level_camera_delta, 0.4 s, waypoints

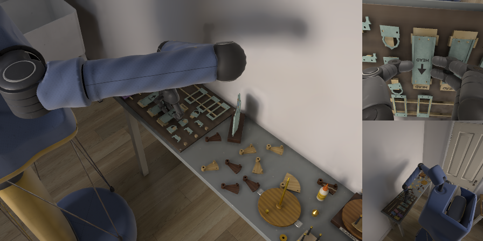R -110 1207 1105, 2 100 -1, -65 2 76, 37, tips 0 -32 159, 15 28 160, -15 28 160. Base. Camera 2033, -4 75 66, 100 5 0

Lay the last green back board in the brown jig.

R500506502500498501486t500505498i500496499m500495499 B500499500
